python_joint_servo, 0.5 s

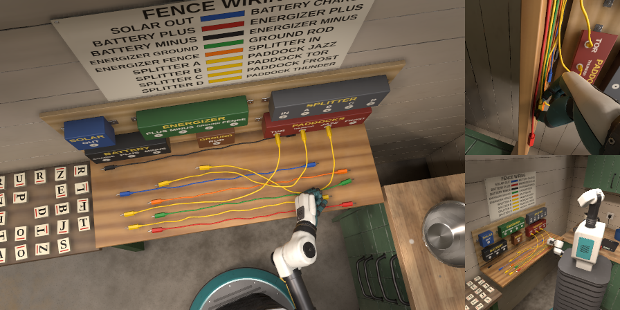R joints -16 1 112 -51 -50 -9, 372 -368 10, 11 -84 -53, 99 11 3, 5, tips 14 32 125, 15 61 127, 6 44 75, -10 40 66, -22 39 60. Torso joints 429. Base. Camera 264 -35 1293, 25 -10 -96, -36 -93 0
arm.servo_j([-0.277, 0.014, 1.955, -0.891, -0.880, -0.161])
arm.gripper.move(0.005)
arm.move_thumb(0.014, 0.032, 0.125)
arm.move_index(0.015, 0.061, 0.127)
arm.move_middle(0.006, 0.044, 0.075)
arm.move_ring(-0.010, 0.040, 0.066)
arm.move_little(-0.022, 0.039, 0.060)
torso.move(0.429)
base.move(0.000, 0.000, 0.000)

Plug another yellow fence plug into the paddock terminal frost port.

arm.servo_j([-0.278, 0.016, 1.951, -0.887, -0.883, -0.161])
arm.gripper.move(0.000)
arm.move_thumb(0.017, 0.055, 0.116)
arm.move_index(0.019, 0.036, 0.116)
arm.move_middle(0.006, 0.044, 0.069)
arm.move_ring(-0.010, 0.040, 0.061)
arm.move_little(-0.020, 0.039, 0.055)
